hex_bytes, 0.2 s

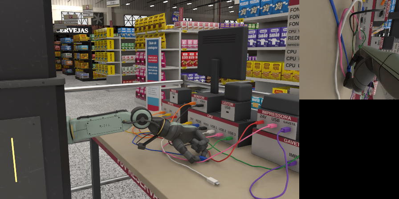R 182 376 903, 63 61 -47, 63 -5 77, 12, tips 20 34 128, 23 79 131, 8 52 89, -13 48 79. Base. Camera 382, 0 18 98, 100 1 0

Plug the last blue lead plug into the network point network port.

800800800800800800F267EF8398038007CD801800800800800800800800800800
